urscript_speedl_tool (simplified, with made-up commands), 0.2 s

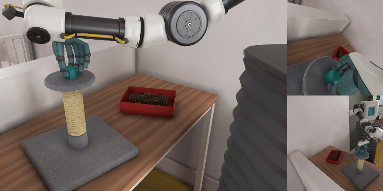R -212 241 655, 0 100 0, 17 0 99, 30, tips 14 24 124, 21 70 126, 4 68 125, -13 64 122, -28 65 110. Base. Camera 536, 1 44 90, 100 -1 0

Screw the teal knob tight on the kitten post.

speedl(in_tool([0.000, 0.000, 0.000, 0.00, 0.02, 0.00]), a=5)
rq_move(216)
set_thumb([0.000, 0.000, 0.000])
set_index([0.000, 0.000, 0.000])
set_middle([0.000, 0.000, 0.000])
set_ring([0.000, 0.000, 0.000])
set_little([0.000, 0.000, 0.000])
set_base([0.000, 0.000, 0.00])
